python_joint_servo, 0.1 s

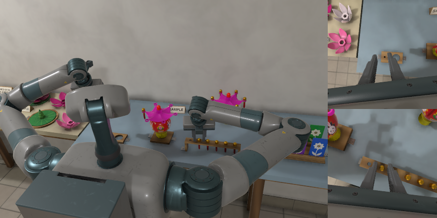R joints 82 42 -79 129 -114 92 75, 565 -149 77, 40 7 -92, 18 -98 0, 29. L joints 94 59 -69 125 -99 102 72, 567 330 220, 41 7 -91, 18 -98 0, 30. Torso joints 575. Base. Camera -435 -322 928, 79 26 -56, 26 -96 -8
right.servo_j([1.427, 0.724, -1.376, 2.255, -1.997, 1.612, 1.301])
right.gripper.move(0.029)
left.servo_j([1.642, 1.038, -1.199, 2.183, -1.721, 1.787, 1.263])
left.gripper.move(0.030)
torso.move(0.575)
base.move(0.000, 0.000, 0.000)

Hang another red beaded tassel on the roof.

right.servo_j([1.428, 0.722, -1.376, 2.251, -1.996, 1.612, 1.299])
right.gripper.move(0.007)
